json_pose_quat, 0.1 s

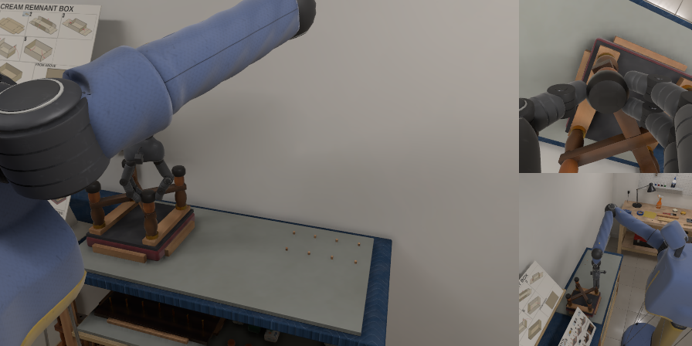R 605 -30 228, 0 1 -100, -31 95 1, 36, tips 0 -30 176, 15 28 178, -15 29 177. Base. Camera -352 -666 801, 87 27 -41, 30 -95 1
{"arm": {"position": [0.605, -0.030, 0.228], "rotation": [0.003, -0.155, 0.988, 0.005], "gripper": 0.036, "thumb": [0.000, -0.030, 0.176], "index": [0.015, 0.028, 0.178], "middle": [-0.015, 0.029, 0.177]}, "base": [0.000, 0.000, 0.000]}

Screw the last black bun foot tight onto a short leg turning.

{"arm": {"position": [0.605, -0.030, 0.229], "rotation": [0.003, 0.002, 1.000, 0.005], "gripper": 0.021, "thumb": [0.000, -0.012, 0.170], "index": [0.015, 0.015, 0.174], "middle": [-0.015, 0.015, 0.174]}}
